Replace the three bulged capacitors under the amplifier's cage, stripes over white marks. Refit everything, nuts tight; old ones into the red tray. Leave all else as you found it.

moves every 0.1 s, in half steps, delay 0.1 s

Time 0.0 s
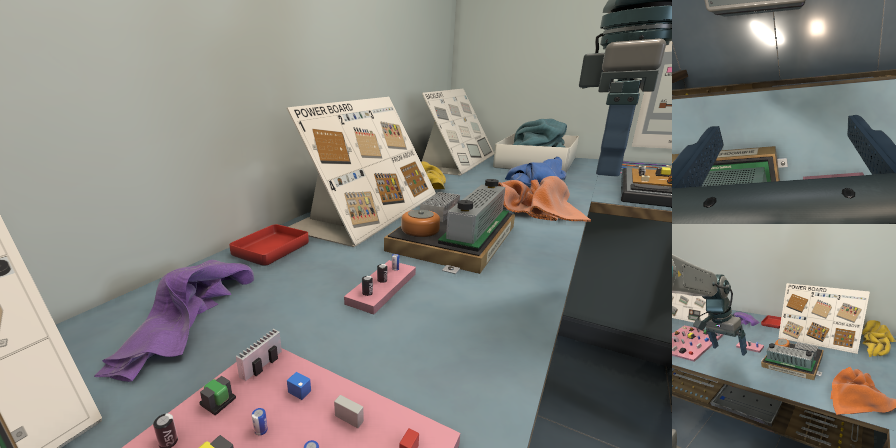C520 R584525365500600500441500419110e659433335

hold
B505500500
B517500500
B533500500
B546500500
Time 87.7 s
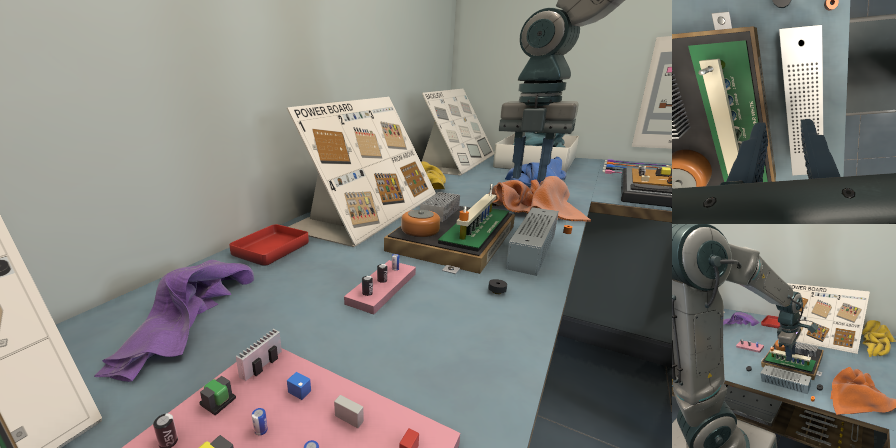C520 R586543418501600501581500441029e636434366

R406500462
R410500464
R418502466
R437500473
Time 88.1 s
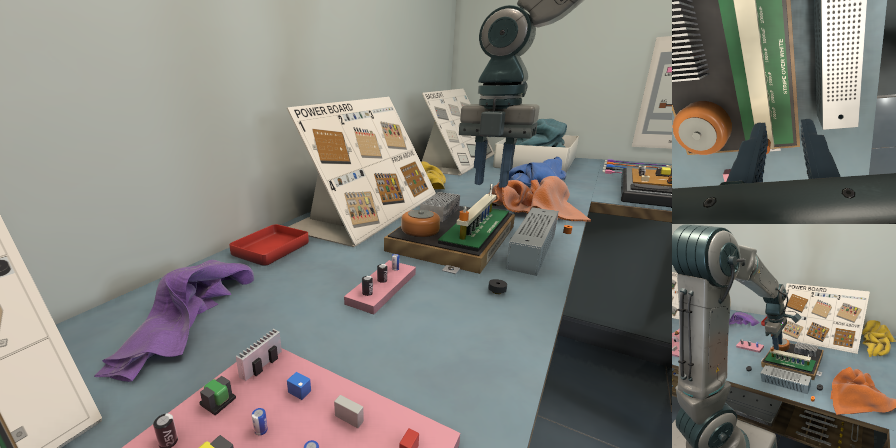C520 R566543410500600501581500441029e628436370

R459500482
R482500491
hold
hold
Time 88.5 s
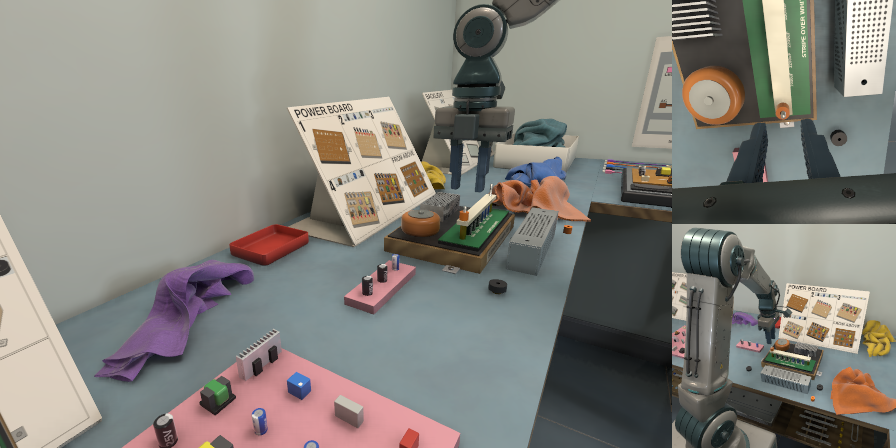C520 R556543406500600501581500441029e623438372

hold
R499510502
R501524503
R501542503
R501554503
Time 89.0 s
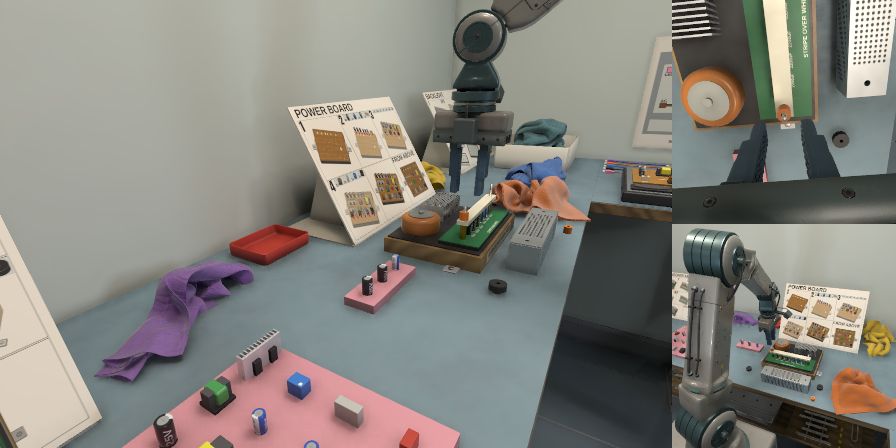C520 R556545407500600500581500441029e622439373

R500548500
R500532500
R500516500
hold
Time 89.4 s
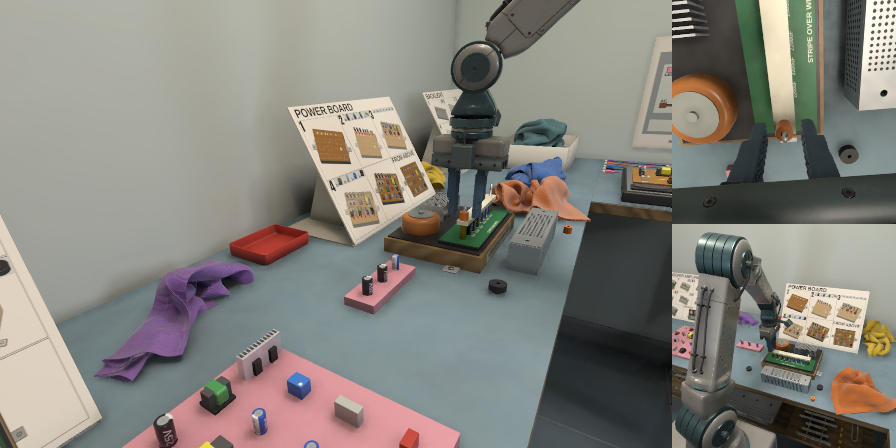C520 R556555407500600500581500441029e618441377

hold
hold
R502500501498500499481
hold
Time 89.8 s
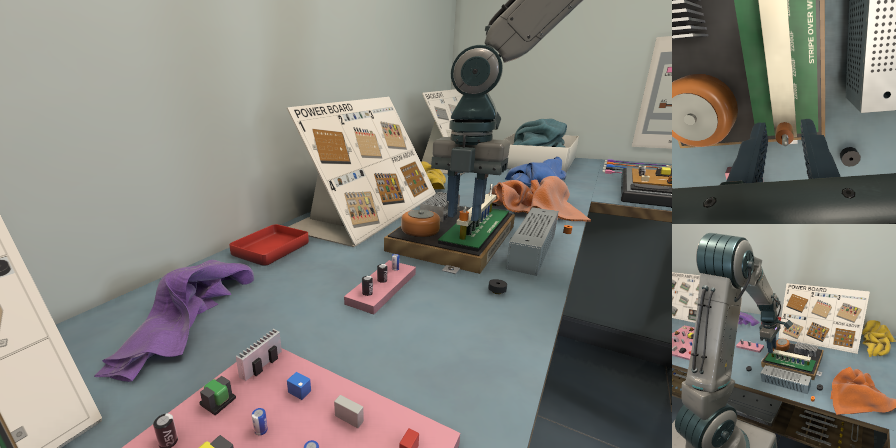C520 R556556407500600501581500441029e618441378

R500500500500500500500
hold
R500500500500500500495
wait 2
R500486500
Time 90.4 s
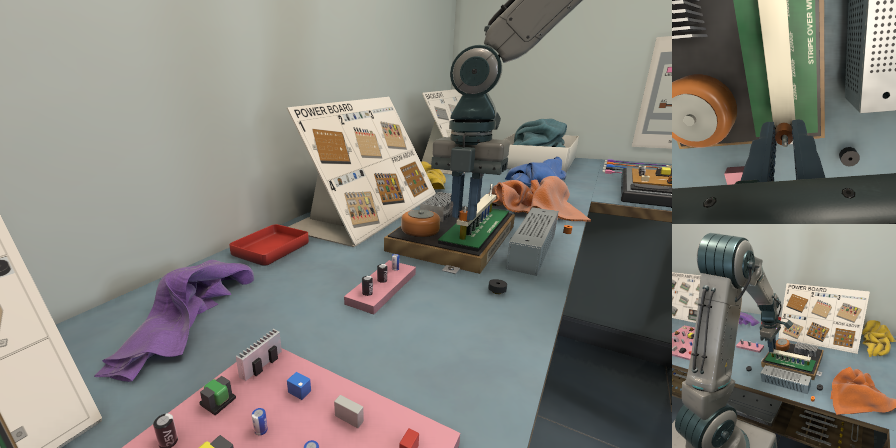C520 R556556407500600500581500441014e618441378

R500472500
R500460500
R501454498
R508452486500502500500
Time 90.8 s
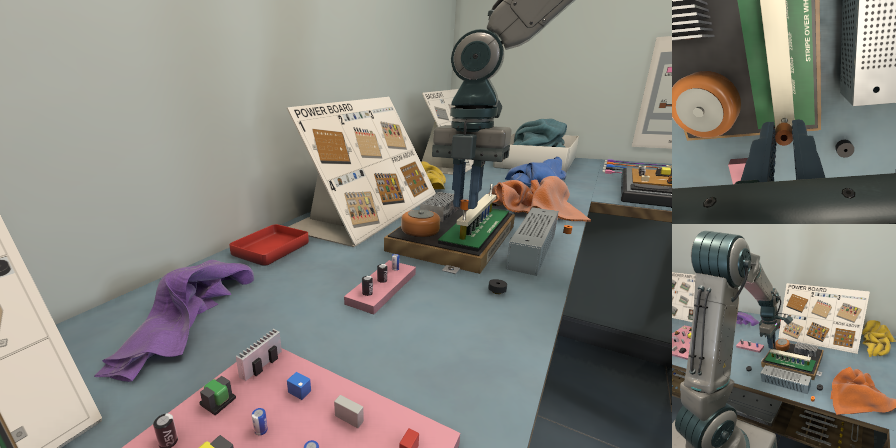C520 R556549407500600500581500441014e620440376

R519458469500506500500
R535478442500512500500
R548502421500518500500
R549536420500522500500
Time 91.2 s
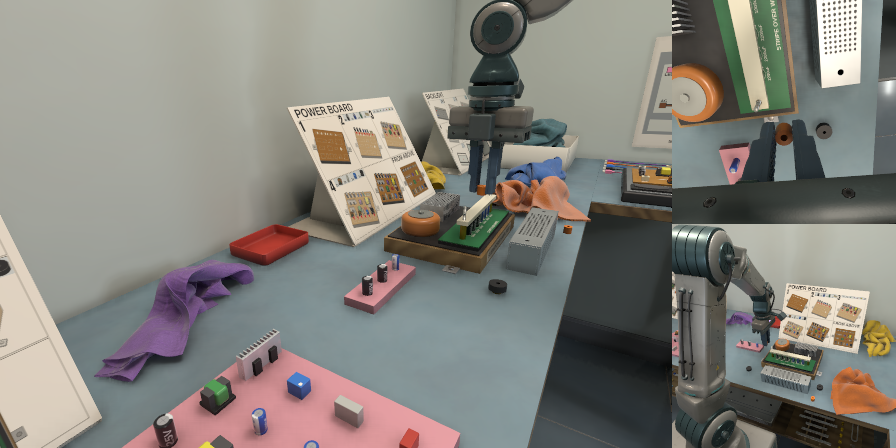C520 R561543398500600500577500436014e627436368

R540566435500522500500
R523592462498522499500
R509604485498518499500
R502598497500512500500
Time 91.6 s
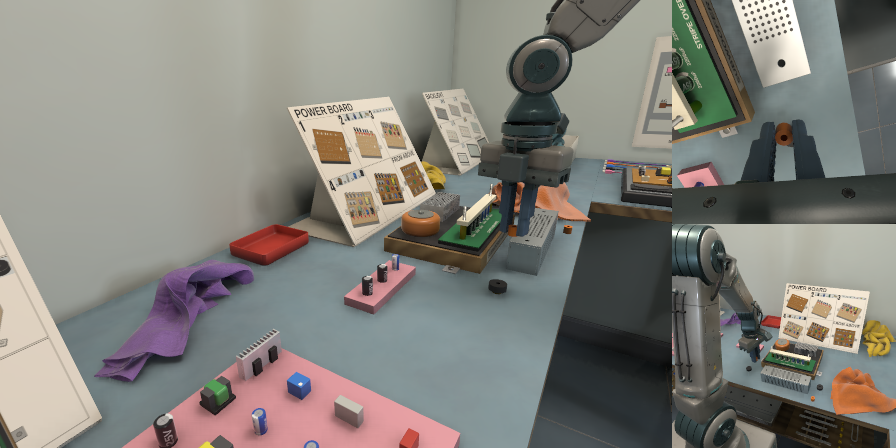C520 R569558386500600500566500424014e627435364

R501582498
R500554500
R500532500
R500514500
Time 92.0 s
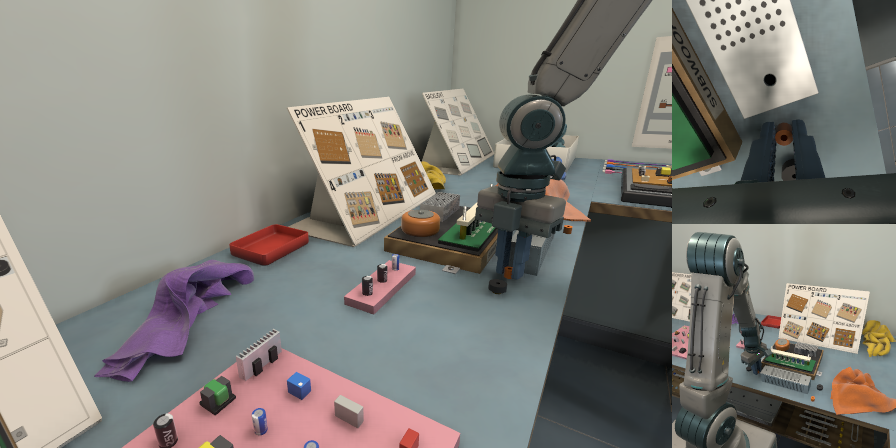C520 R569573386500600500563500422014e615441373

hold
hold
R500500500498500499515
R500500500498500499512
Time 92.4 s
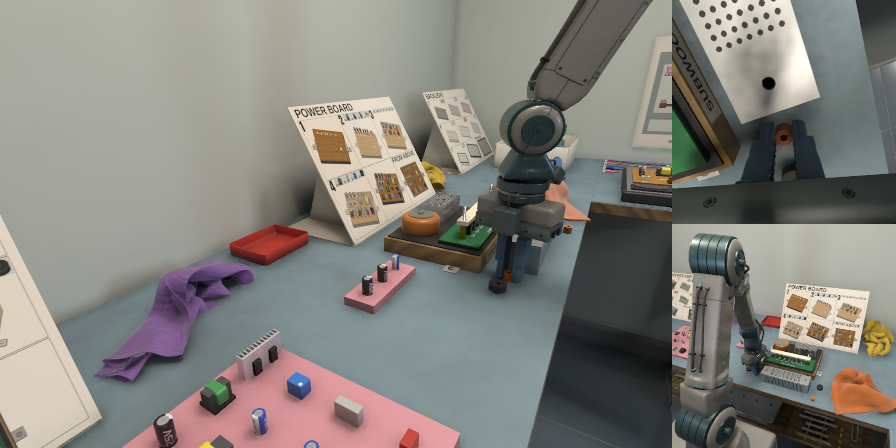C520 R569574386500600500563500422015e614441373

hold
R500500500
hold
hold
R500476500
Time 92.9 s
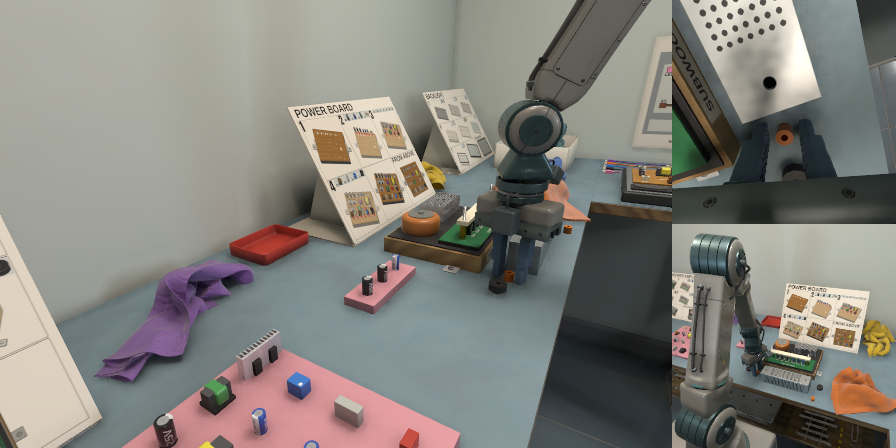C520 R569574386500600500563500422026e614441374

R500450500
R500428500502498501500
R501418503500494500500
R501408514500490500500
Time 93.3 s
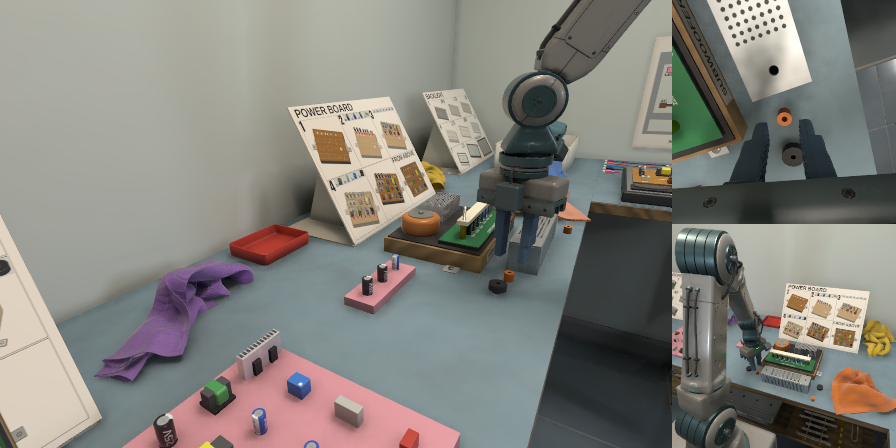C520 R569563386500600500564500423026e621438369

R500408531500486500500
R500428561500482500500
R500454589500482500500
R499480605498482499500
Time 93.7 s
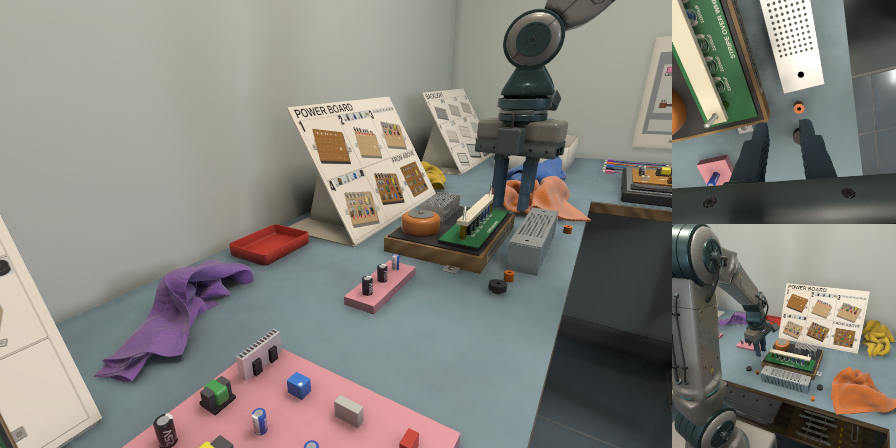C520 R569546395500600500572501431026e631434363

R500496608500482500506
R500506603500486500500
R499514593500490500500
R499538563502494501500
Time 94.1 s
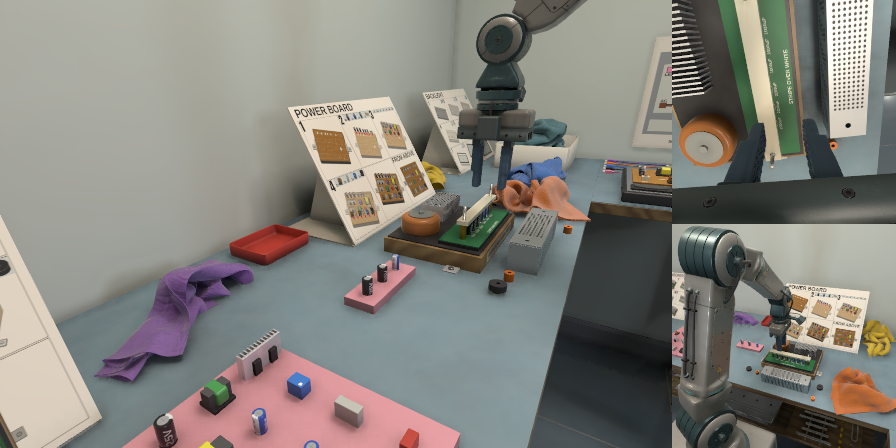C520 R569545417500600499579500439032e628437373

R500560531
R501560510
R499544502
R501522498500500500500
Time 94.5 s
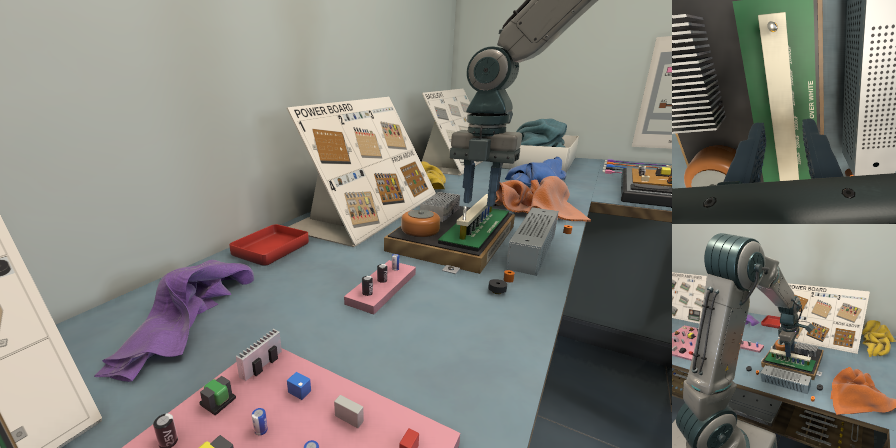C520 R569556424500600500581500441032e623441382

R501506498
hold
hold
R500500500500500500481
hold
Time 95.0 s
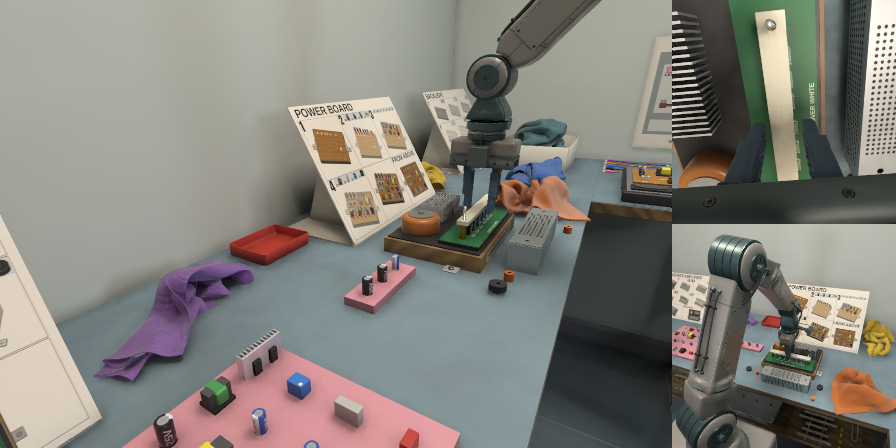C520 R569558424500600500581500441031e622442383

hold
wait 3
R500488500
R500476500
R500466500
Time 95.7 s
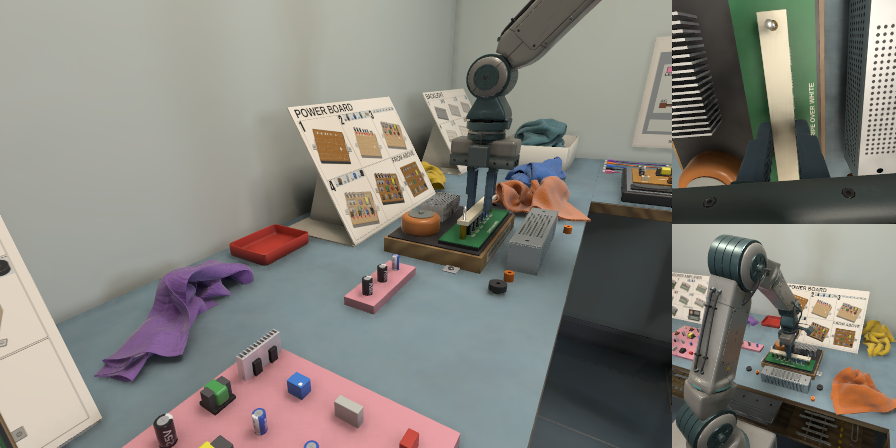C520 R569557424500600500581500441019e622442383

R500462500
R500460500
R499460497
R502458485
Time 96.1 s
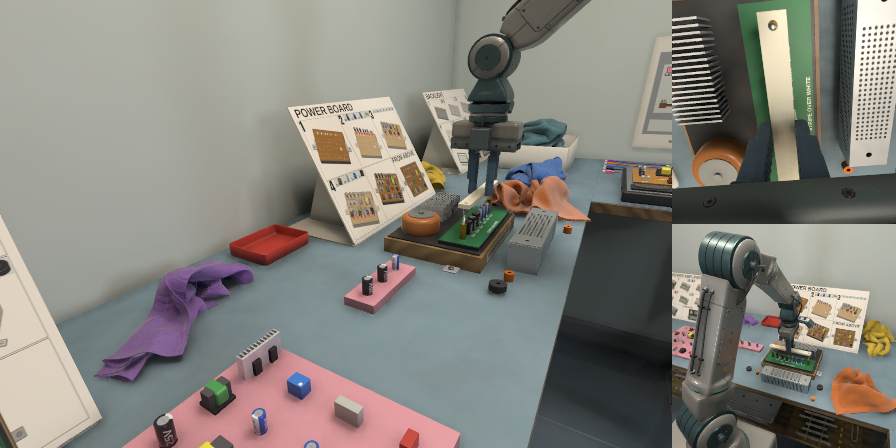C520 R569549424500600500581500441019e625440379

R505458468
R510472438
R513490414
R514500401
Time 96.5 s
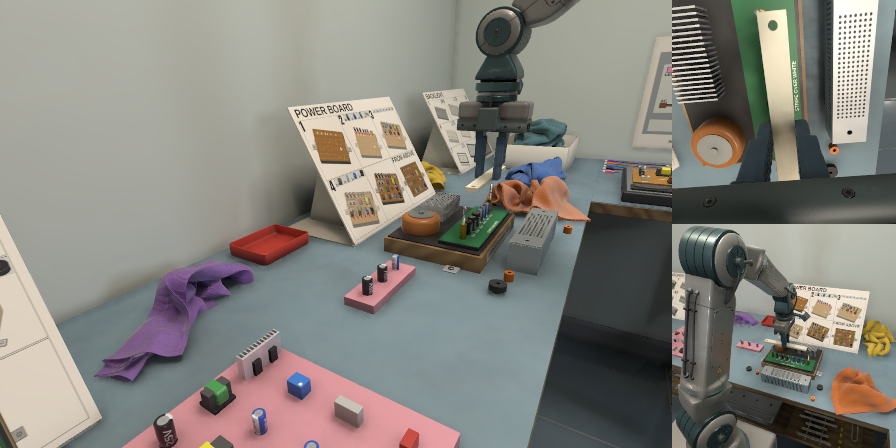C520 R570541417499600500581500441019e629436372

R516500397
R517500395
R517500395
R516510397
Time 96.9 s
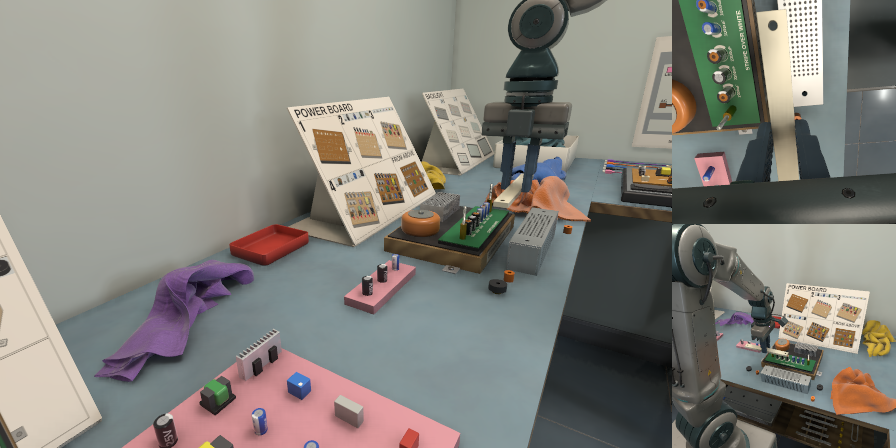C520 R573541395499600500581501441019e636433358

R514526403
R511554425
R507580450
R503596476
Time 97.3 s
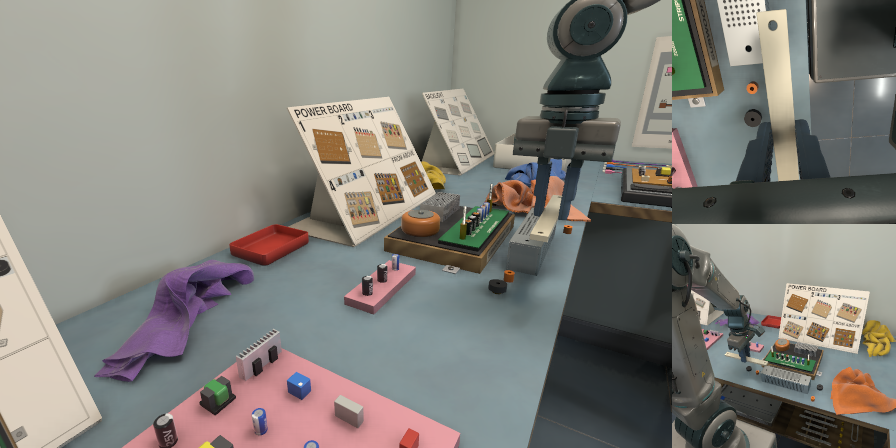C520 R576547375500600500581501441019e639432352

R501600491
R499588497
R500572500
R500548500
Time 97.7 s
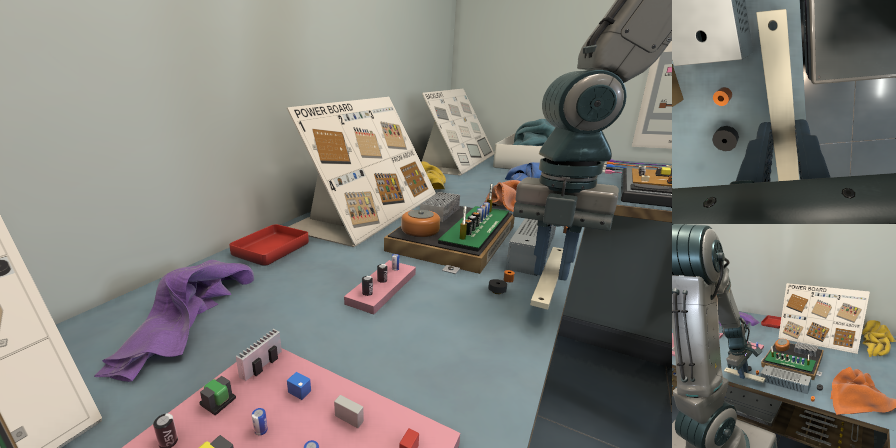C520 R576568372500600500581500441019e624436364

R500528500
hold
R502502501
hold
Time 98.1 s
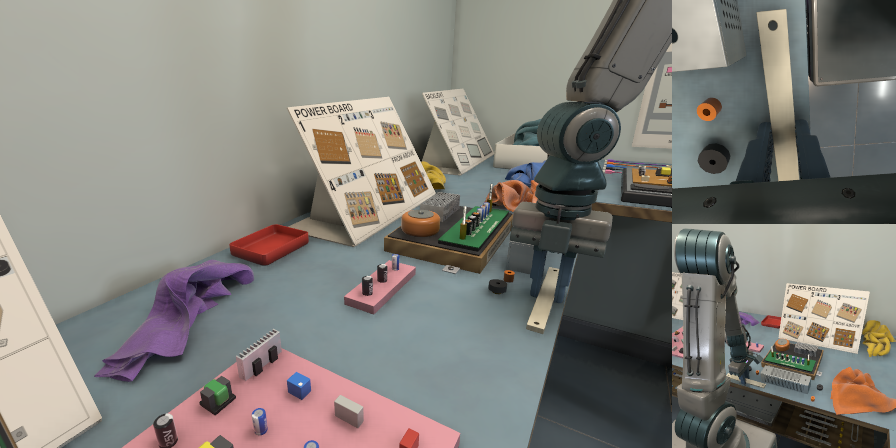C520 R576575372500600500581500441019e618439368

hold
R500500500
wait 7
R500500500500500500514
R500500500500500500511
hold
hold
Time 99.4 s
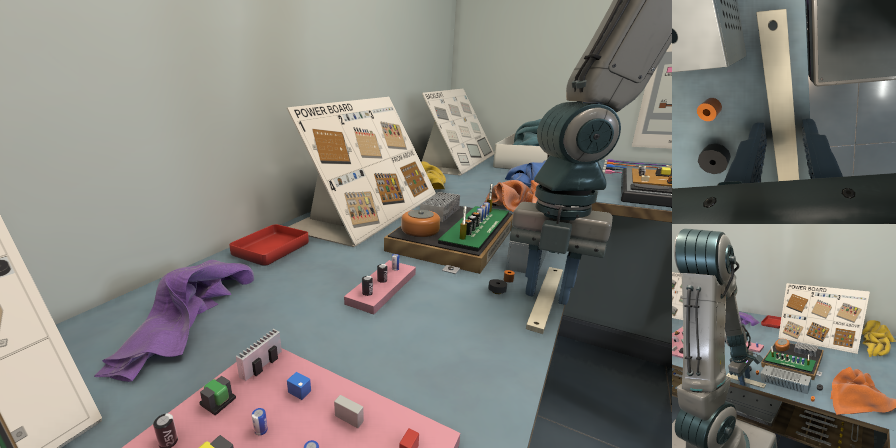C520 R576575372500600500581500441030e618439368

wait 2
R500484500
R502464501
R502442501
R500426500
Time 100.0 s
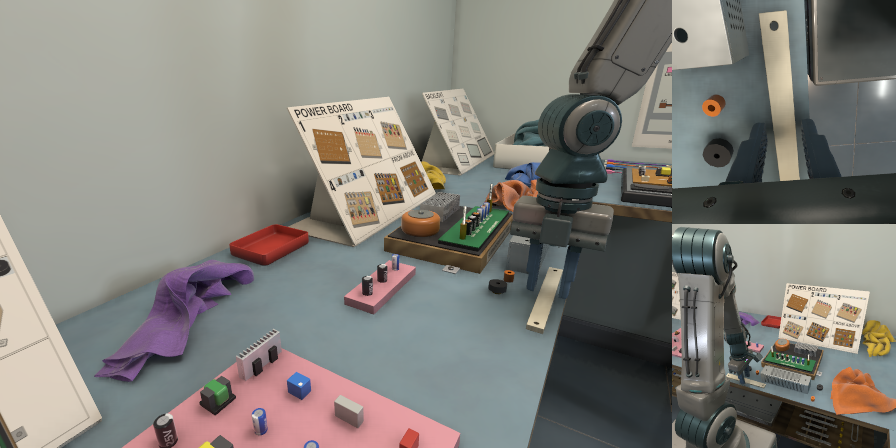C520 R576571372500600500581500441030e621437366

R500414504
R498412515
R495422539
R494436564
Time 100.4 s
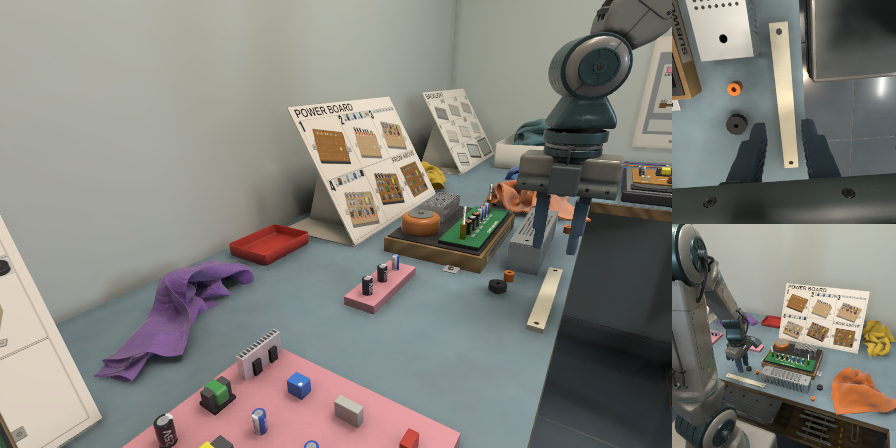C520 R576554373499600500581501441030e635433355

R492460586
R490484597501500498497
R490498601
R490500601
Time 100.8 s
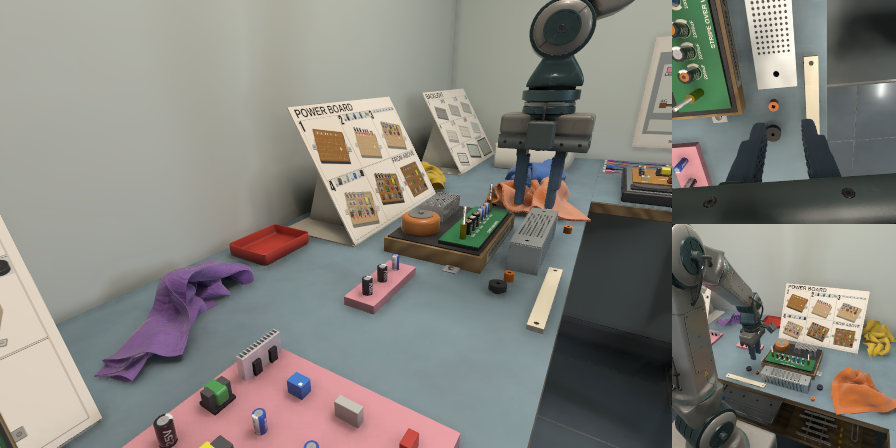C520 R574544390500600500581500441030e636433357

R490500601
R490500601
R490500597
R491500588
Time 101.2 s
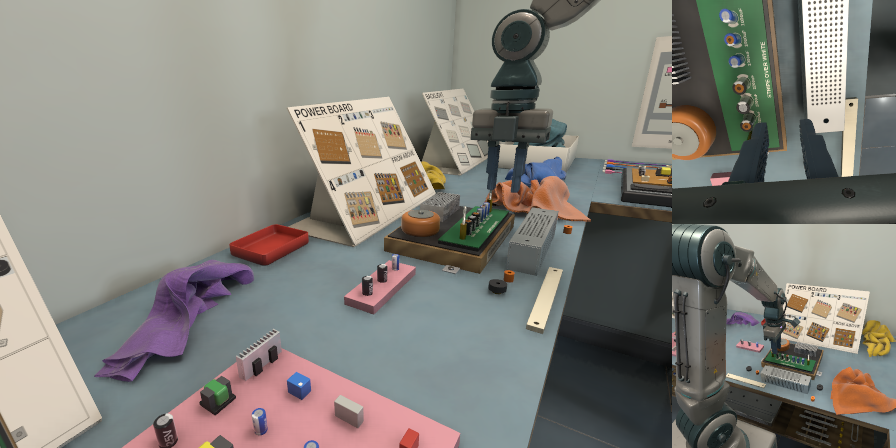C520 R572544411500600500581499441027e631435369

R493500566
R496500542
R499500521
hold
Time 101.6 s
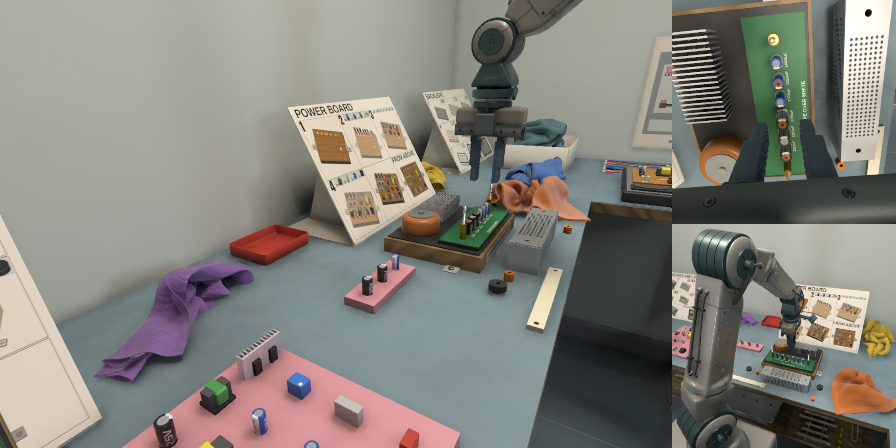C520 R571545426500600500581500441027e627439378

hold
hold
hold
R490500485
R478502468
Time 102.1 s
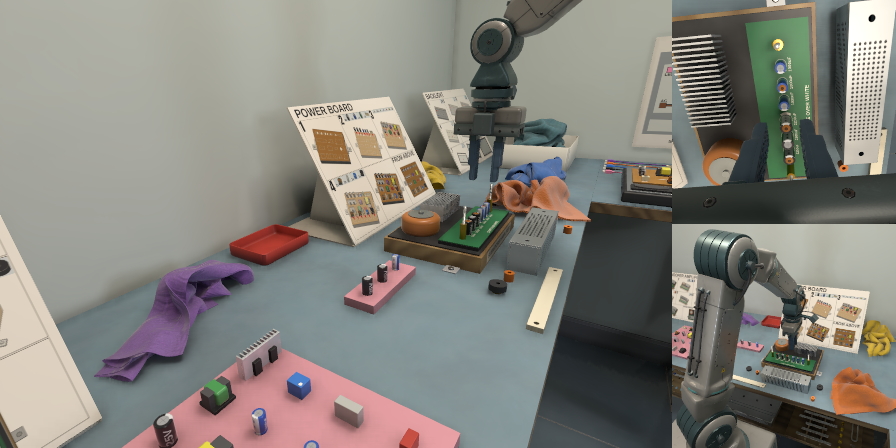C520 R571545427500600500581500441027e627439378

R460512443
R451528430
R458558442
R473582463
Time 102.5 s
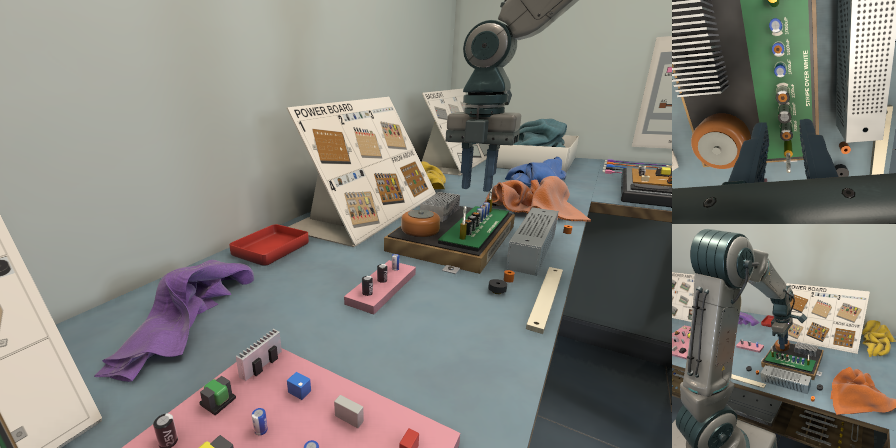C520 R563547416500600500581500441027e624439377

R488574486
R496550495499500502500
R501524498
hold
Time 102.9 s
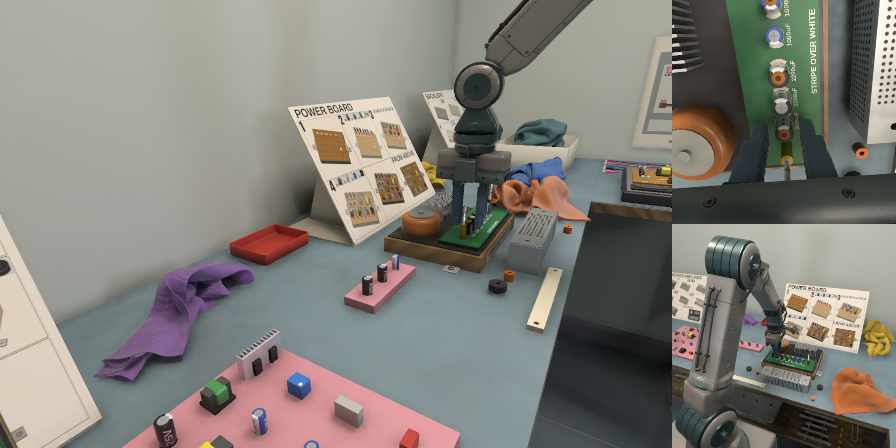C520 R560562411500600500581500441027e616443382

hold
hold
R499500502500500500483
hold
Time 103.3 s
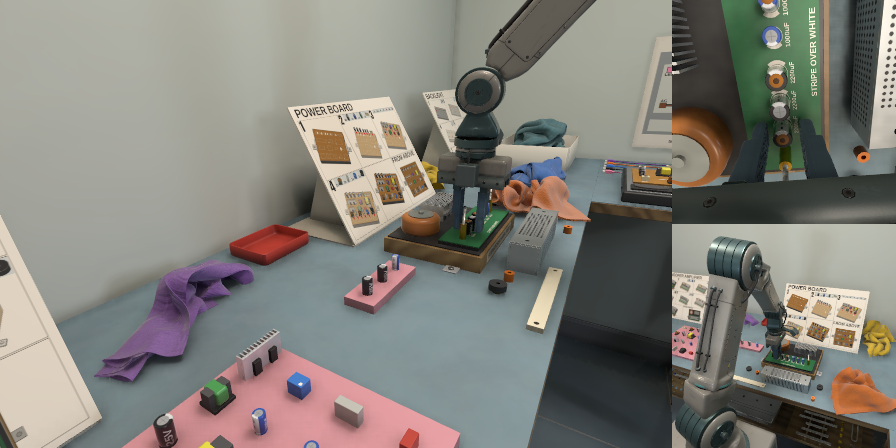C520 R560563411500600500581500441027e616443382

hold
hold
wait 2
R500494500
R500484500
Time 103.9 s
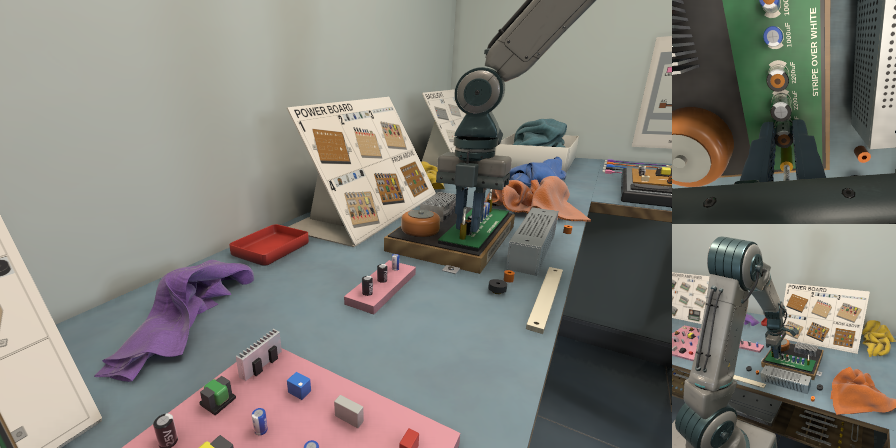C520 R560563412500600500581500441015e616444382

R503470499
R503458499
R500444500
R496432500
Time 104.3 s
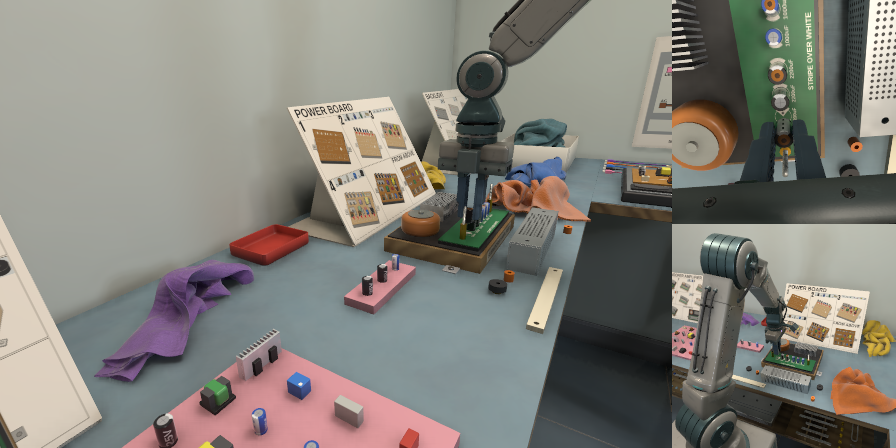C520 R560556411500600500581500441015e619441379

R483432494500504500500
R464442485500510500500
R434468474498524499500
R410492464498540499500
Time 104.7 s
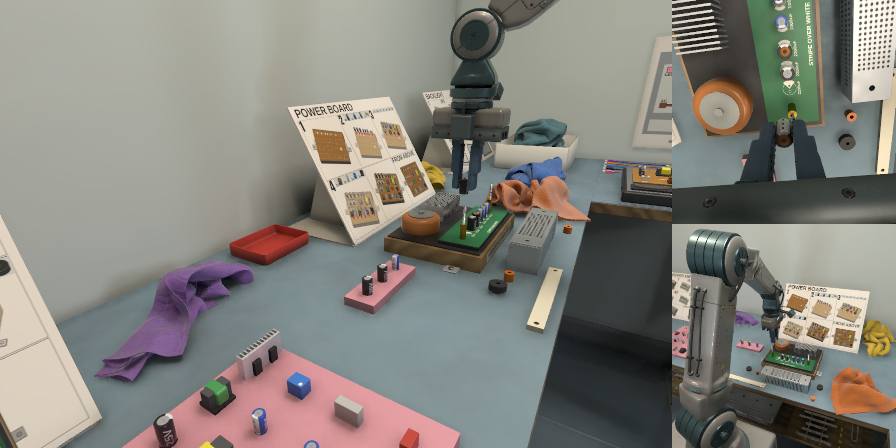C520 R554542409500600500577501437015e622439374

R397506461500556500500
R396506460502566501500
R396506460502570504500
R394508463502572508500
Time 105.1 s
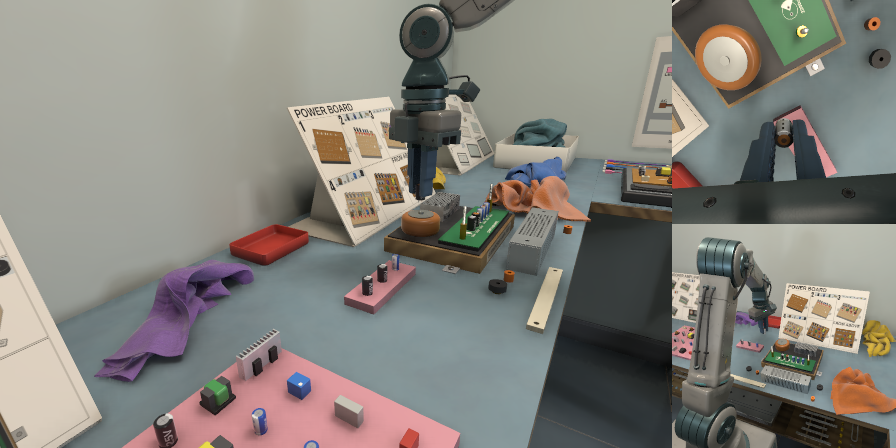C520 R533543401500600501544501410015e609444375

R393510472505574515500
R391514483506574520500
R387518497508572526500
R388522514507570530500
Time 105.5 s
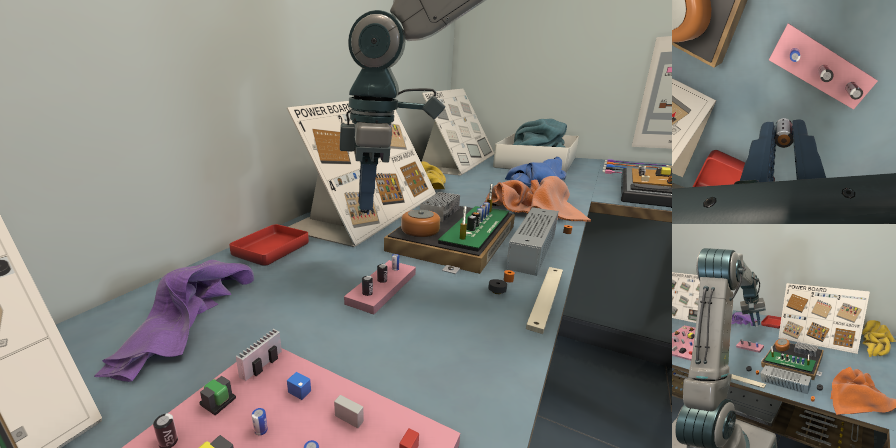C520 R509546396491599507491506401015e594451372

R391526532505566534500
R396528547504556535500
R404530558506540532500
R409532564508526529500
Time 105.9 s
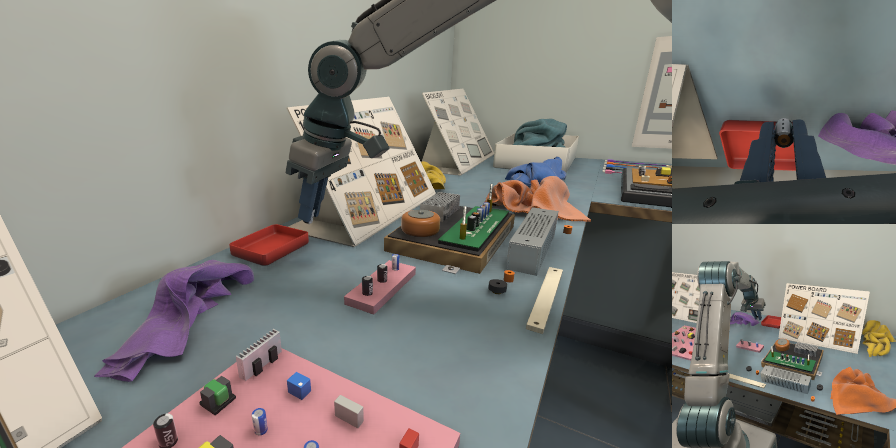C520 R486551403474595519448503414015e581462368

R413532566510512525500
R418530565512504519500
R438522551511500513500
R460516534506500509500
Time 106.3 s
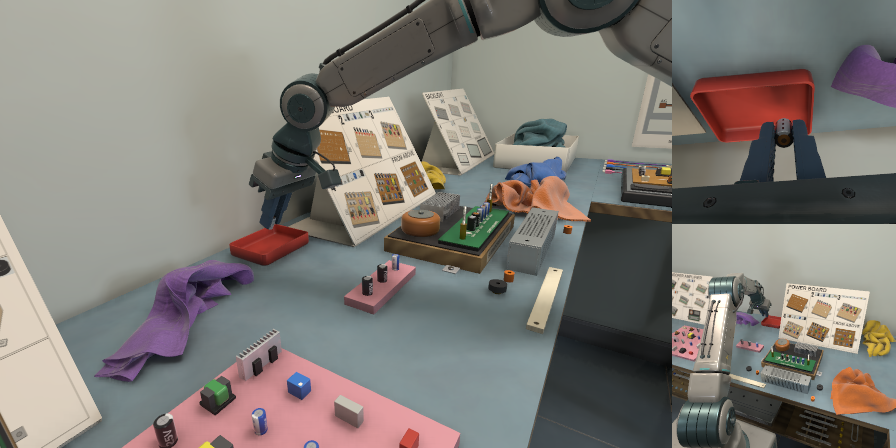C520 R468558416462588528441500419015e570476371

R481506519
hold
hold
R502498501
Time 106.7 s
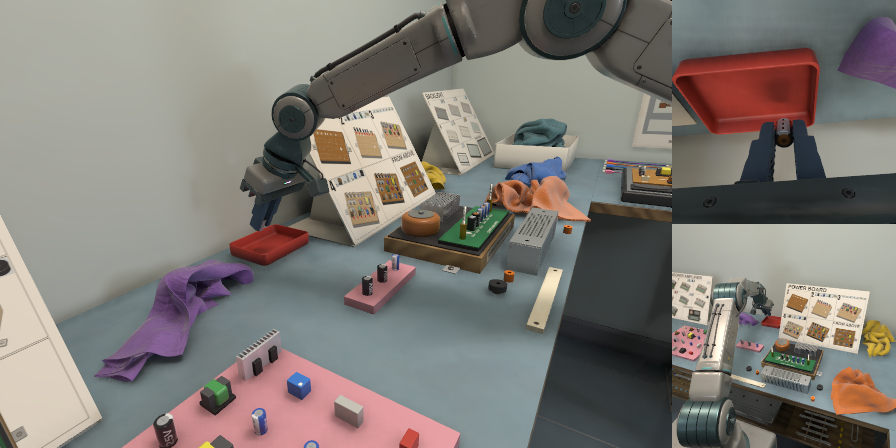C520 R465559419460587529441500419015e567482373

hold
hold
R496510507
R489524514
R480542521
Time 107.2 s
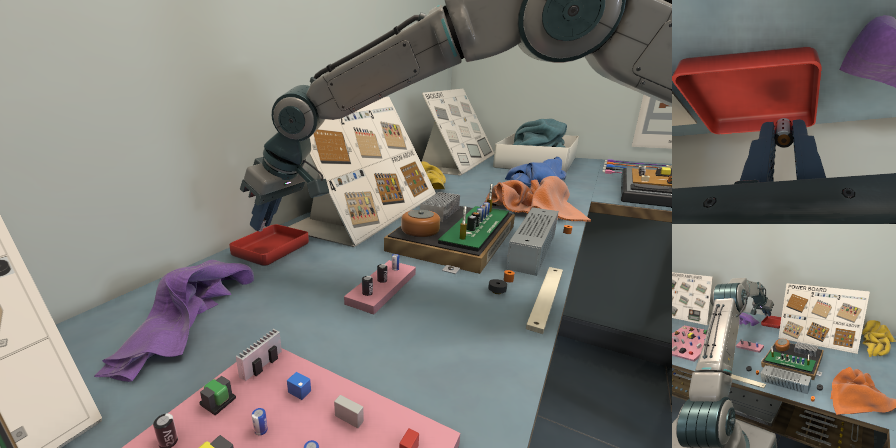C520 R464561420460587529441500419015e567483373

R478550521
R484542514
R494526506
R500510500
